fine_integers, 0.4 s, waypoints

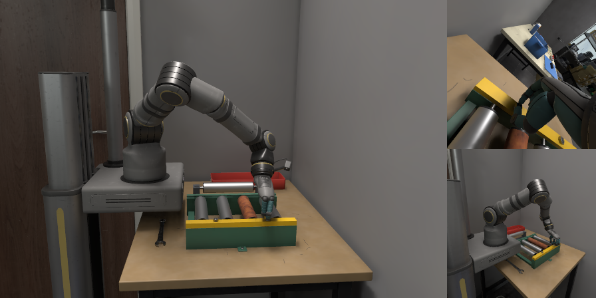R 407 -195 79, 1 0 -100, -14 -99 0, 3, tips 15 27 91, 15 48 92, 6 38 53. Base. Camera 207 -1098 465, 9 97 -21, 100 -9 1
40671,-19513,7874,-31312,2163,-91,332,1473,2684,9075,1528,4786,9212,572,3768,5334,0,0,0

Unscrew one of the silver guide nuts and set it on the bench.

40700,-19519,7881,-27554,-14981,56,0,1631,4492,8057,1924,3130,8080,572,3790,5287,13,-1,-1
